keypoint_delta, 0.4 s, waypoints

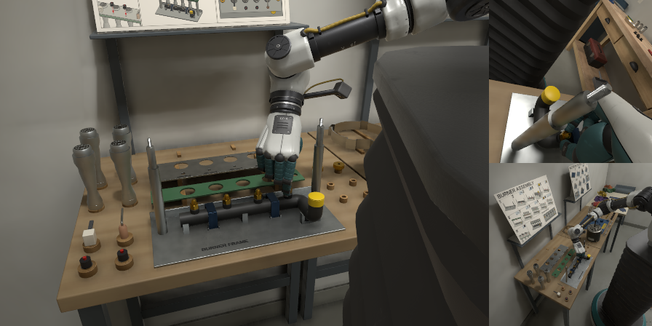R 74 337 582, 0 100 0, -24 0 -97, 2, tips 13 33 123, 16 58 124, 7 44 67, -9 40 59, -21 40 54. Base. Camera 393, -1 44 90, 100 2 0

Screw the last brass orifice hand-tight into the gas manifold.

R500499500510501499490500499t500499500i500501500m500500500r500500500l500500500 B500500500
